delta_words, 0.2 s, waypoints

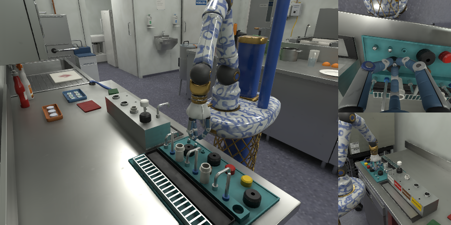R 107 452 726, -1 100 -1, 21 -1 -98, 9, tips 0 -12 146, 10 6 146, -11 7 146. Base. Camera 1429, 0 43 90, 100 1 0

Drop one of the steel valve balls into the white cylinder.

R left 37 up 30 away 24 tipaway 0 close 9t500509496i489493494m510494494 B500500500
